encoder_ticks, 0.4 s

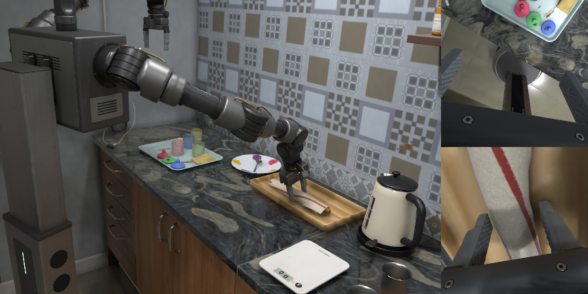R joints 55 43 -61 43 -54 -21 3, 626 -552 34, 29 -11 -95, -90 32 -31, 54. L joints 133 4 -135 63 -78 56 137, 607 182 520, 0 0 -100, 0 -100 0, 110. Torso joints 907. Camera -699 -1143 724, 76 55 -34, 60 -80 4
2670,2542,1357,2534,1432,1804,2084,54,3562,2095,512,2766,1165,2681,3610,110,907

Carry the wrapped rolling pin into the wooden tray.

2670,2626,1404,2743,1290,1744,2226,54,3562,2096,513,2767,1166,2680,3610,110,907
